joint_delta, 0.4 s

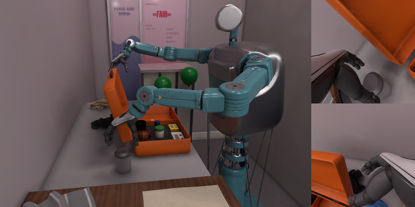R joints 94 48 -67 54 110 -73 23, 638 -314 1078, -17 71 -68, 97 0 -25, 71, tips 15 4 124, 21 90 125, 4 90 125. L joints 84 50 -79 81 70 -53 19, 633 294 920, 0 0 -100, -96 27 0, 86, tips 15 4 124, 21 -97 126, 4 -97 126. Torso joints 277. Base. Camera 626 1099 1340, -14 -94 -31, -99 15 0

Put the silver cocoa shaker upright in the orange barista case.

R500500500500500500500499t500501500i500500500m500501500 L487492499482494518492499t500500500i500500500m500500500 B500500500
